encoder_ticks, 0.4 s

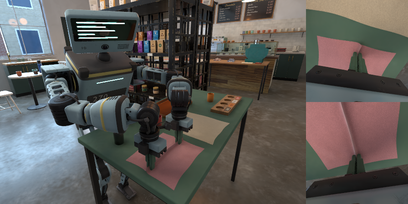R joints 114 14 -83 56 82 -91 -58, 649 -126 14, 0 0 -100, 99 16 0, 3. L joints 117 11 -90 62 87 -88 -31, 620 71 13, 0 1 -100, 99 14 0, 2. Torso joints 371. Base. Camera 1016 -432 437, -70 63 -34, 67 74 -3
3341,2210,1099,2683,2983,1011,1385,3,3376,2175,1021,2749,3043,1043,1691,2,371,0,0,2048

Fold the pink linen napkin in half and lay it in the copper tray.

3350,2214,1103,2694,2983,1005,1391,0,3395,2176,1007,2751,3065,1044,1692,0,370,0,0,2048
